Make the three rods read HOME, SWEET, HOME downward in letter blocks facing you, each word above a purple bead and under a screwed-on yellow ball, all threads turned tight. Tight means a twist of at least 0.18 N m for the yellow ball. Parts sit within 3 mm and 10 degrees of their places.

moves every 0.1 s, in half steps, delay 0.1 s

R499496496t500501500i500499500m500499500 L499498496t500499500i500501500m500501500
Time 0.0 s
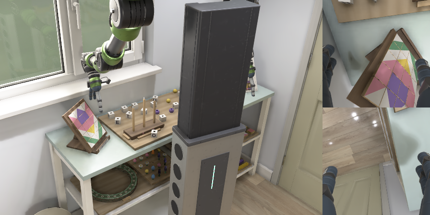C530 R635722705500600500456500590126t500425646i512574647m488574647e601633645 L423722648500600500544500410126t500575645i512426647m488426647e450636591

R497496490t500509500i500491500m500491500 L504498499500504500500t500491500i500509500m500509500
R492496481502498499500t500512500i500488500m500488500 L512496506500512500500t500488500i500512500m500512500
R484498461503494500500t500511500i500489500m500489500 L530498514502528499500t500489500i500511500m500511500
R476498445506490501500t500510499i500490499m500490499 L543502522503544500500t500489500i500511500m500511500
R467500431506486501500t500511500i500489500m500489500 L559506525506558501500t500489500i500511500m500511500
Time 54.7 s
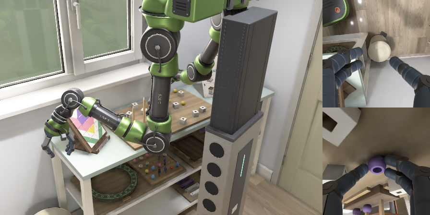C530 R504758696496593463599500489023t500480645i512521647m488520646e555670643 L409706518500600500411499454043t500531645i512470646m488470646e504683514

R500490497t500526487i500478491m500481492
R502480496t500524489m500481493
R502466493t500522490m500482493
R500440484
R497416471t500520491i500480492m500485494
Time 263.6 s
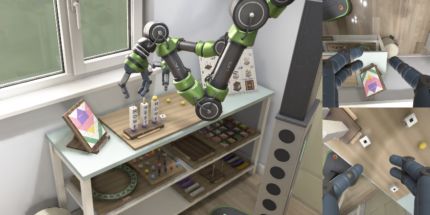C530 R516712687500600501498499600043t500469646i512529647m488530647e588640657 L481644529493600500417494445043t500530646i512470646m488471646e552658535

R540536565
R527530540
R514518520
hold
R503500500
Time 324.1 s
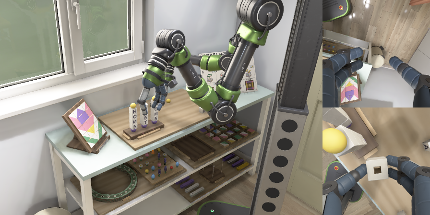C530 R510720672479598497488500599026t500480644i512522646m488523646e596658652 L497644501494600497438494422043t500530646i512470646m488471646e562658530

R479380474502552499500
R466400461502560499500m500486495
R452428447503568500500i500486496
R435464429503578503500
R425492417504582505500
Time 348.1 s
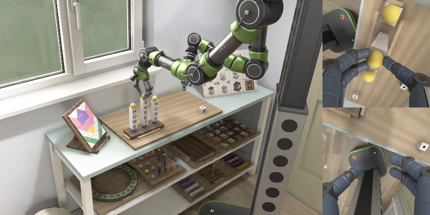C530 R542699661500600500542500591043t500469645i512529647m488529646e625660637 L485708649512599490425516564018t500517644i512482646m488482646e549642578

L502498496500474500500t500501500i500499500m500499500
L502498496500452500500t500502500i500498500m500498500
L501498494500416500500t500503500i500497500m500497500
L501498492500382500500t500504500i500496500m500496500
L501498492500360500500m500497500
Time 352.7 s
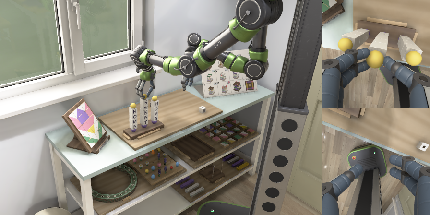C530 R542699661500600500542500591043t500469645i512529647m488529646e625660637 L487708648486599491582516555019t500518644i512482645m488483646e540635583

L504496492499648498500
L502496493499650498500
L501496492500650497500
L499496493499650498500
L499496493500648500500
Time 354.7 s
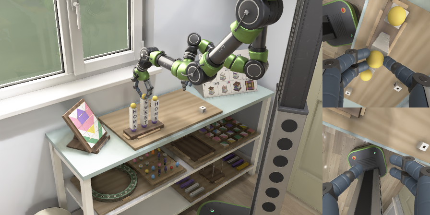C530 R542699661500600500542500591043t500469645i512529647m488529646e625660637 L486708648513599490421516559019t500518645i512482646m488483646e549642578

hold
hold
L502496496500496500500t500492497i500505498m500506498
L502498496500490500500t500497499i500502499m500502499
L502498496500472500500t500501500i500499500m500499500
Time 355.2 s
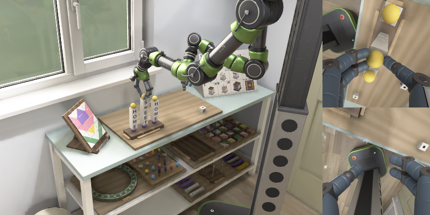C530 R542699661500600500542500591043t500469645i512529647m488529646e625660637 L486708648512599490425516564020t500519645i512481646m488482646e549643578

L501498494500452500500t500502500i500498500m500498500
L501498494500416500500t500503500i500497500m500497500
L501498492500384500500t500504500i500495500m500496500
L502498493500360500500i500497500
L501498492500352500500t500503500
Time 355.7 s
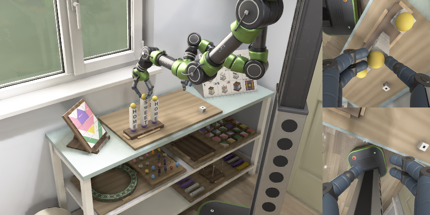C530 R542699661500600500542500591043t500469645i512529647m488529646e625660637 L486708648516599496405516526027t500522645i512478646m488479646e549642580

L502498493498350501500m500498500
L502498493498350501500i500499500
L503496495498350501500
L505496496498350501500m500499500
L506496495498352501500
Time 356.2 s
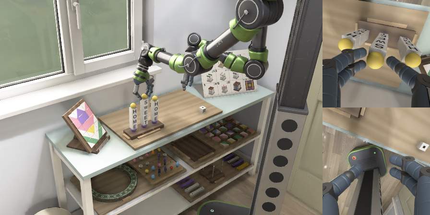C530 R542699661500600500542500591043t500469645i512529647m488529646e625660637 L486708647511599512435516426032t500525645i512476646m488476646e545634587

L506498495500352500500
L506498495500352500500
L506498498500350500500
L506496498499350498500
L506498498499350498500
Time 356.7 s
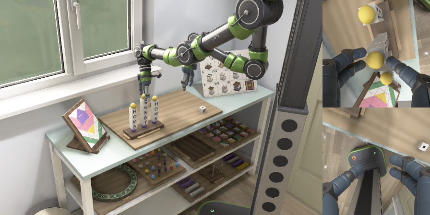C530 R542699661500600500542500591043t500469645i512529647m488529646e625660637 L486708647493599515537517409033t500525645i512476646m488475647e538625592

L504496499499352498500
L504498499500352500500
L504498502502352499500
L504498502502350499500
L501498502502350499500
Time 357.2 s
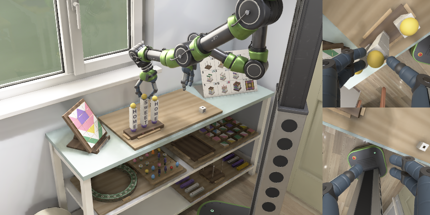C530 R542699661500600500542500591043t500469645i512529647m488529646e625660637 L487708648484599501598516492033t500525645i512476646m488475647e537628588

L500498500500350500500
L498498501500350500500
L498498501501350502500
L497498500501352502500
L499498498501352502500
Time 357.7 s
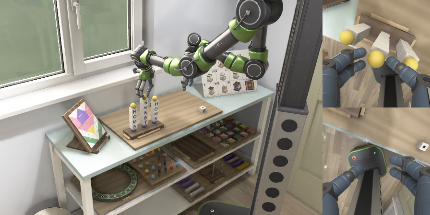C530 R542699661500600500542500591043t500469645i512529647m488529646e625660637 L486708648492599485549517585033t500525645i512476646m488475647e542637580

L497498497501352502500
L499498498503360500500
L499500498503400500500
L500498500
hold
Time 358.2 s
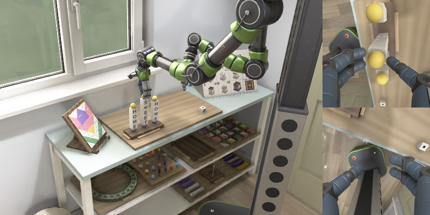C530 R542699661500600500542500591043t500469645i512529647m488529646e625660637 L486708648508599486452516586033t500525645i512476646m488475647e548642577

hold
hold
L503498497500504500500t500496500i500503500m500504500
L503498497500510500500t500495500i500504500m500505500
L503498497500526500500t500495500
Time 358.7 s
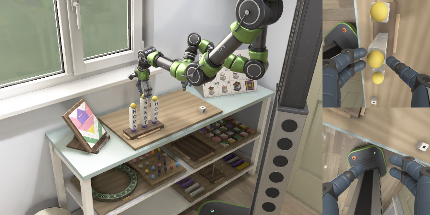C530 R542699661500600500542500591043t500469645i512529647m488529646e625660637 L486708649509599487447516583030t500524645i512477646m488477647e548643577

L504500499500548500500t500496500i500504500m500505500
L506500498500584500500t500499500i500504501
L507500497500616500500t500493498i500504499m500504499
L507498497500638500500t500485493i500510496m500510496
L506496498500648500500t500479490i500514494m500513494
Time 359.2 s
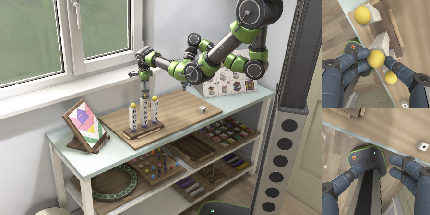C530 R542699661500600500542500591043t500469645i512529647m488529646e625660637 L486708648501599483497517599021t500520645i512481646m488482646e547642578

L506496498502650499500t500483492i500512495m500511495
L505496496502650499500t500482493i500514495m500513495
L503494495502650499500t500480492i500516495m500515495
L503494495502650499500t500479491i500517494m500516494
L504494492500650497500
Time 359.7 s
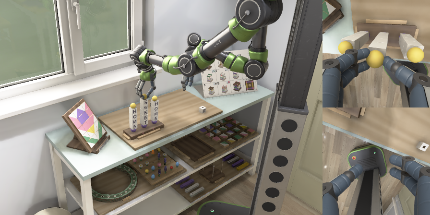C530 R542699661500600500542500591043t500469645i512529647m488529646e625660637 L487708648485599492587517546018t500517644i512482646m488483646e540635583

L504496492500650497500t500480492i500516494
L502496493499648498500t500482492i500515494m500514495
L502494493499648498500
L501494494499648498500t500483493i500513495m500513496
L499496493499650498500t500484494m500512496
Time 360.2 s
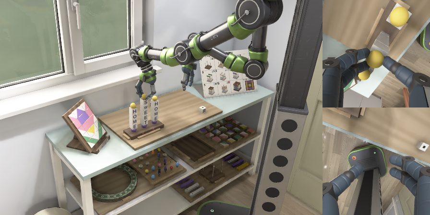C530 R542699661500600500542500591043t500469645i512529647m488529646e625660637 L487708647487599509580516443018t500517644i512482646m488483646e536625591

L498496494500650500500
L498496494500650500500
L497496497500650500500t500485494i500512496m500511496
L499496498498650501500
L497496500500650503500t500486495i500511496
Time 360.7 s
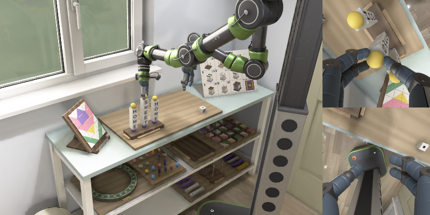C530 R542699661500600500542500591043t500469645i512529647m488529646e625660637 L486708647503599516484516403018t500518645i512482646m488483646e540628591

L498496501500650503500m500510497
L498496501501650502500
L498496504501650502500t500487495
L498498504501650502500i500510496m500509497
L501498504501650502500
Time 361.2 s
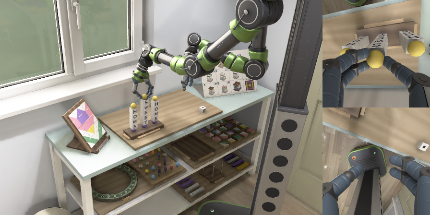C530 R542699661500600500542500591043t500469645i512529647m488529646e625660637 L486708647516599504406516471019t500518645i512482646m488483646e547638584

L501496504503650500500t500488495
L501496504503642500500
L500496503504600502500
L500496500504552502500
Lt500487495i500511496m500510497
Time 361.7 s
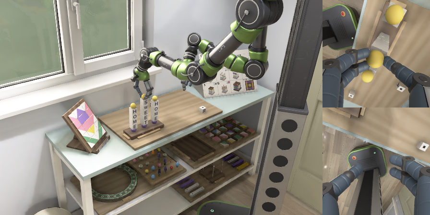C530 R542699661500600500542500591043t500469645i512529647m488529646e625660637 L486708648512599489423516561019t500518645i512482646m488483646e549642579

Lt500486495
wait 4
L500494497
Lt500487496
hold
hold
Lt500488495i500510496m500508497
Lt500490496i500509497
Lt500495498i500505499m500504499
L503496497498494501500t500500501i500501500m500501500
L502496496498482501500t500501500i500499500m500498500
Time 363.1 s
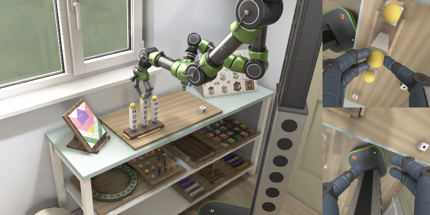C530 R542699661500600500542500591043t500469645i512529647m488529646e625660637 L485708648512599490425516564019t500518645i512482646m488483646e549643578

L502496496498464501500t500502500i500497500m500497500
L501498494500434500500t500503499i500496499m500496499
L501498492502398499500t500505500i500495500m500495500
L501500492502370499500t500505500i500497500
L501498492501356502500
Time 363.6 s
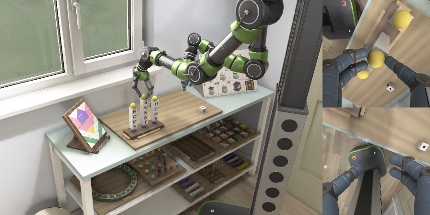C530 R542699661500600500542500591043t500469645i512529647m488529646e625660637 L486708648515599494407516534028t500523645i512478646m488479646e549642579

L501498494500352503500t500501500
L502498493498350501500
L503496495498350501500
L505498493498350501500
L506498495498352501500
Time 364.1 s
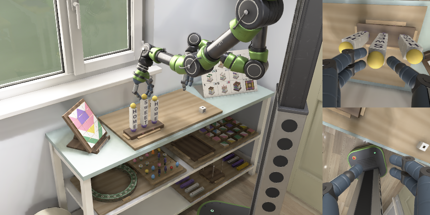C530 R542699661500600500542500591043t500469645i512529647m488529646e625660637 L486708647512599511427516433033t500526646i512477646m488476647e546635586

L506498495500352500500i500499501
L506496495500352500500
L506496498500350500500i500499500
L506496498500350500500
L506496498500350500500
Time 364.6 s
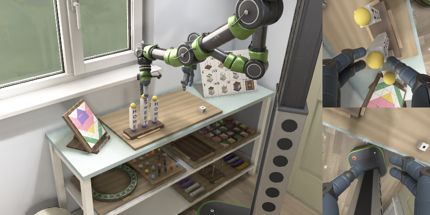C530 R542699661500600500542500591043t500469645i512529647m488529646e625660637 L487708647495599515527516405033t500526646i512476647m488476647e539626592

L506498498500352500500
L504498499502352499500
L503498500502352499500
L503498503502350499500
L501498502502350499500
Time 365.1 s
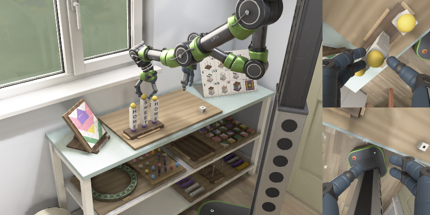C530 R542699661500600500542500591043t500469645i512529647m488529646e625660637 L487708648484599503597517482033t500526646i512475646m488476647e536627589

L501498502502350499500
L500498500502350499500
L500498500501352502500
L497498500501352502500
L497498500501352502500
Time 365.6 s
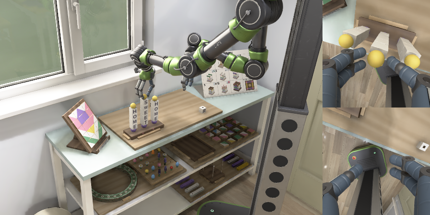C530 R542699661500600500542500591043t500469645i512529647m488529646e625660637 L486708648491599486558517579033t500526646i512475646m488476647e542637581

L497498500503350500500
L499498498501350502500
L499498498501378502500
L500498500501426502500
hold
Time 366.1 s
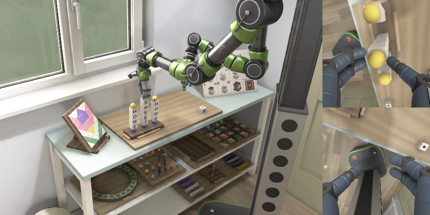C530 R542699661500600500542500591043t500469645i512529647m488529646e625660637 L486708648507599485457517589033t500526646i512475646m488476647e548642577

L503500497501492502500
hold
hold
hold
hold
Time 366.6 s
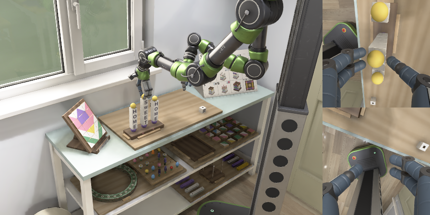C530 R542699661500600500542500591043t500469645i512529647m488529646e625660637 L486708648508599487445515582033t500526646i512475646m488476647e549643577

hold
L502500499
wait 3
L502498496500504500500t500495500i500504500m500504500
L500498497502510499500m500505500
L502498499500528497500t500495500i500504500
L504498499500548497500t500496500i500504500m500505500
L506498498500586500500t500497499i500502500m500502500
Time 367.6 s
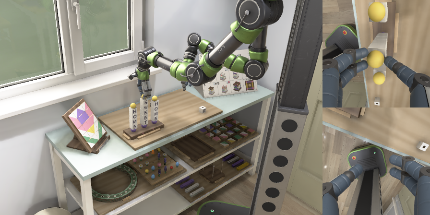C530 R542699661500600500542500591043t500469645i512529647m488529646e625660637 L486708649508599486454516587024t500521646i512479646m488480647e548643577

L507500497500618500500t500488495i500508497m500509497
L506498498500640500500t500486495i500509497m500509497
L506498498502648499500t500487495i500510497m500510497
L505496496503648500500t500486495i500510497m500511496
L505496496502650499500t500485493i500511496m500512495
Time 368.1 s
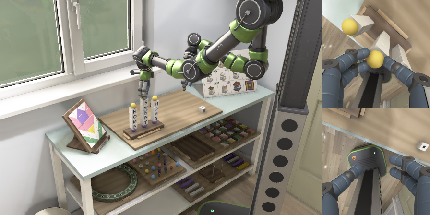C530 R542699661500600500542500591043t500469645i512529647m488529646e625660637 L487708648494599485540517590019t500518645i512482646m488483646e544639579

L505496493502650499500t500483493i500512496m500513495
L505496493500650497500t500482492i500513495m500514495
L504496492502648499500i500514495
L502496493500648500500t500482493
L501496492500650500500
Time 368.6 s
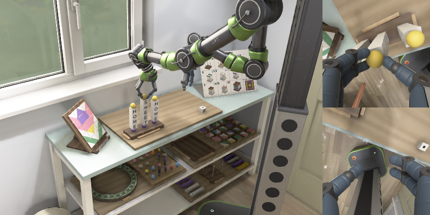C530 R542699661500600500542500591043t500469645i512529647m488529646e625660637 L487708648484599499599516504018t500518644i512482646m488483646e537630586

L501496492499650498500
L499496493499650498500
L499496493499648498500
L498496494499650498500t500483493i500513496m500513495
L498496494500650500500
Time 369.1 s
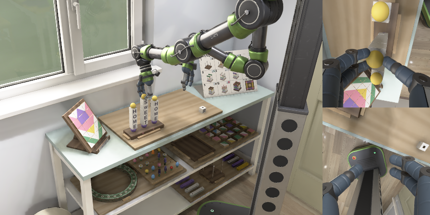C530 R542699661500600500542500591043t500469645i512529647m488529646e625660637 L486708647493599514548516414018t500518644i512482646m488483646e536623592

L497496497500650500500
L497496497498648501500t500484494i500512496
L499496498500650503500
L500496500500650503500t500485494m500512496
L500498500501650502500
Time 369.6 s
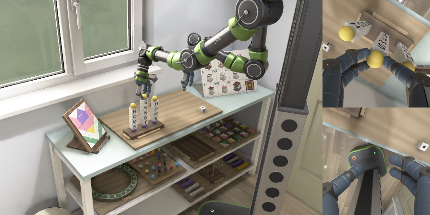C530 R542699661500600500542500591043t500469645i512529647m488529646e625660637 L486708647510599513443516419018t500518645i512482646m488483646e543631589

L500498503500650500500i500511496m500511496
L500498503500650500500t500486494
L503498503501650502500
L503498503503648500500
L504496502503640500500
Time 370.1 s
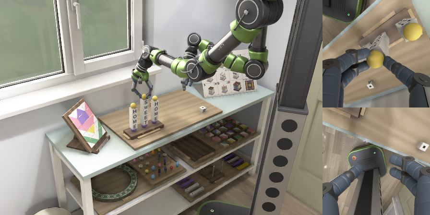C530 R542699661500600500542500591043t500469645i512529647m488529646e625660637 L486708648516599497403517516019t500518644i512482646m488483646e548640582

L501496502501598502500
L500496500503552503500t500484494i500512496m500512496
hold
hold
hold
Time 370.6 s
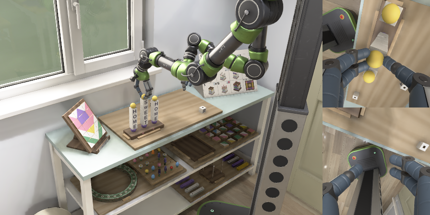C530 R542699661500600500542500591043t500469645i512529647m488529646e625660637 L485708649512599490425516564018t500518644i512482646m488483646e549643578

hold
Lt500486495i500511496
L502496496
hold
Lt500487495m500511496
Li500510496m500510496
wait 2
L502496496500498500500t500494498i500505498m500505498
L502496496500494500500t500501500i500500501m500500501
L500496497500484500500t500502500i500499500m500499500
L500496497500470500500t500502500i500497500m500497500
L501496494500432500500t500503500i500496500m500496500
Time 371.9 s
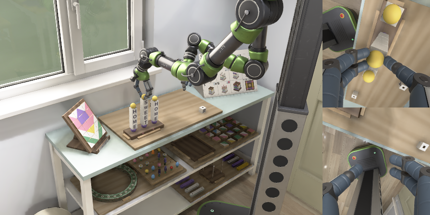C530 R542699661500600500542500591043t500469645i512529647m488529646e625660637 L485708648512599490423516561022t500520645i512481646m488481647e549643578

L501498492500392500500t500503500i500496500
L501498492500364500500i500498500m500498500
L499498493500352500500
L501498494498350501500t500502500i500499500m500498500
L503498495498350501500
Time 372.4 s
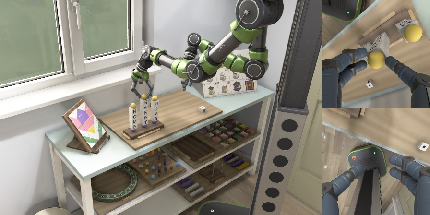C530 R542699661500600500542500591043t500469645i512529647m488529646e625660637 L486708648517599502402517492029t500523645i512477646m488478647e548640582

L503498495498350501500
L505498493498350501500i500499500m500499500
L505498493498352501500t500501500
L506496495498352501500
L507496497500352500500
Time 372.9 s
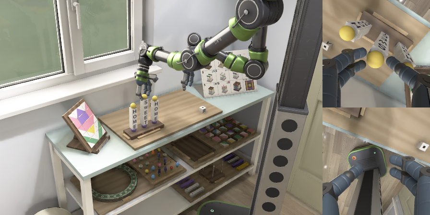C530 R542699661500600500542500591043t500469645i512529647m488529646e625660637 L486708647506599515464516408032t500525645i512476646m488476647e542631590

L507496497500350500500
L506498498499350498500
L506498498499350498500
L504496499500352500500
L504498499500352500500
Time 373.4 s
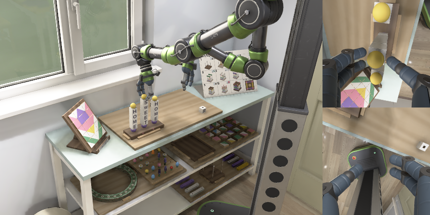C530 R542699661500600500542500591043t500469645i512529647m488529646e625660637 L487708648489599511567516427033t500526645i512476646m488476647e536623593

L503496500502352499500
L504498502502350499500
L503498500502350499500
L501498502500350500500
L498498501500350500500
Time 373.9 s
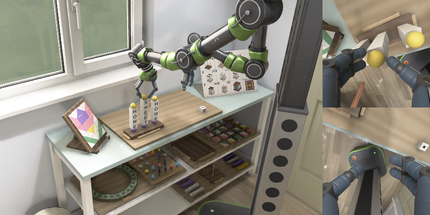C530 R542699661500600500542500591043t500469645i512529647m488529646e625660637 L487708648485599495595516527033t500526645i512476646m488476647e538631585

L498498501500350500500
L497498500501352502500
L500498500503360500500
L500498500503402500500
L502498499503448500500
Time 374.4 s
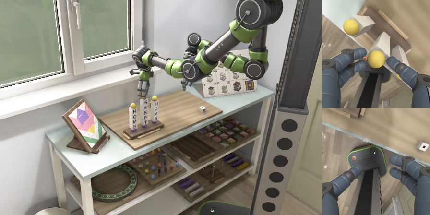C530 R542699661500600500542500591043t500469645i512529647m488529646e625660637 L486708648497599484518517597033t500526645i512476646m488476647e544640579

L502498499
hold
hold
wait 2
L502500496
hold
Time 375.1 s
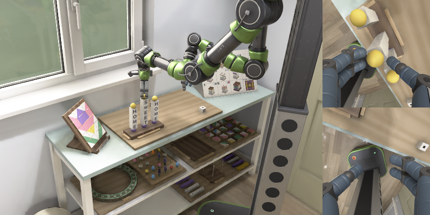C530 R542699661500600500542500591043t500469645i512529647m488529646e625660637 L486708649501599485496515599033t500526645i512476646m488476647e546641578

hold
L503500497500502500500t500496500i500504500m500505500
L502500499500506500500
L503500497500516500500t500496500i500504500m500505500
L502498499500532500500t500496500i500504500m500504500
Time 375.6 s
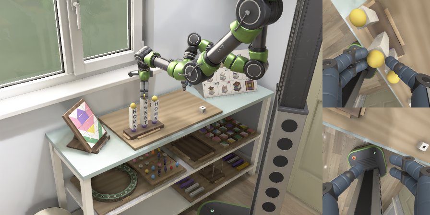C530 R542699661500600500542500591043t500469645i512529647m488529646e625660637 L486708649501599484498516599026t500523645i512479646m488480647e546641578

L505498496500570500500i500502499m500503499
L505498496500608500500t500488496i500509497m500510497
L506500495500636500500t500479490i500516494m500517493
L506500495500646500500t500477489i500518494m500518493
L505498493500650500500
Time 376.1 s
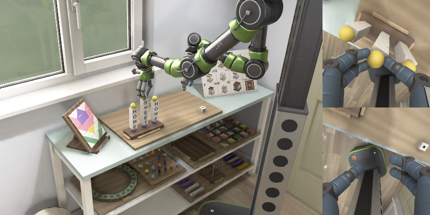C530 R542699661500600500542500591043t500469645i512529647m488529646e625660637 L487709648490599487559516579018t500518644i512482645m488484646e542638580

L505498493502650499500t500480491
L504498492500650497500i500516494m500516494
L504498492499648498500
L501498492499648498500t500481492
L501498492499650498500m500515494
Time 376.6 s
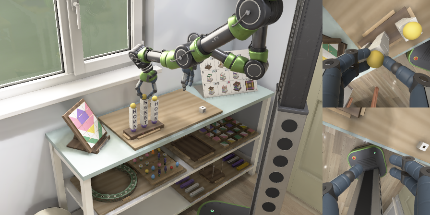C530 R542699661500600500542500591043t500469645i512529647m488529646e625660637 L487709648484599503597517483018t500518644i512483646m488484646e536628588

L499498493499650498500i500515494
L499498493497650500500
L498498494498650501500
L498498494498650501500
L497498497498650501500
